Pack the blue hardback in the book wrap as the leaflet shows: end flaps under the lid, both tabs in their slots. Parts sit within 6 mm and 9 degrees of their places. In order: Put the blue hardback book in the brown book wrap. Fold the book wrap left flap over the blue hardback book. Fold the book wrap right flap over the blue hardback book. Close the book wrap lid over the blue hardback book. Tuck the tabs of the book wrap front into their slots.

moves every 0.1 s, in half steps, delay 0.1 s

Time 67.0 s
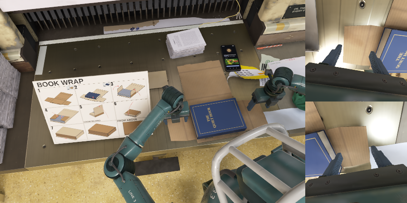C562 R611750376493600494598508520076e677690338 L520752360510599499599490510073e469713303

R504544502 L496546503496498503503
R500522500 L500524500
hold
hold
hold
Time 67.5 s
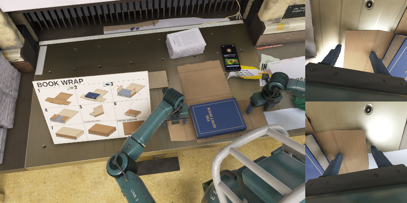C562 R612757377495600494598506521075e676690340 L519759361507600496599494511075e471714304

hold
R492508498 L505508498
R484504497 L513504500
R479502497497498505500 L518502500
R481502497 L521502499500498496500
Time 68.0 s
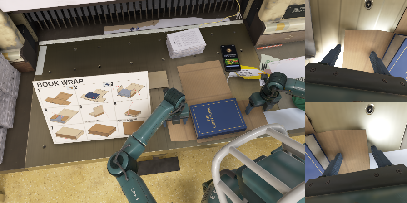C562 R610757376496600494598505521076e675689341 L520759361506600496599495512076e471714304

R487502498
R492500498 L510500498
R492498498 L507498499
R492496498502500505500 L507494499502502496500
R492490498513502509500 L509490500515498496500
R491484500526504515500 L509484500529496494500
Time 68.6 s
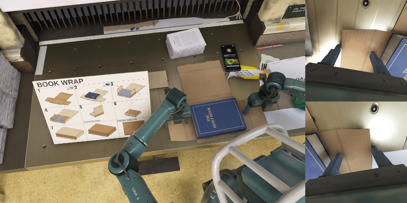C562 R609757376495600494598506521077e675689341 L521758361506600496599494513076e472714304

R489478499531504519500 L512480499537496493500
R487476498530506521500e532530435 L512478499537496492500
R486472497526506524500e528536434 L515474501537494487500
R483470498523506525500 L517472502534494485500
R486480497515502519500 L515480501521498488500
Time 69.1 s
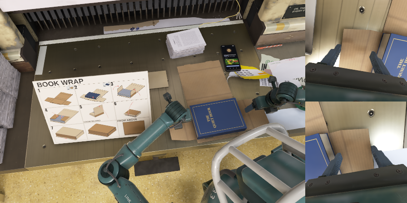C562 R608752376482596520597515518077e682696326 L522754361509596527598486515077e463717297

R487492498
L513498500503502495500
hold
hold
R482480496505498518500 L518482500513504486500
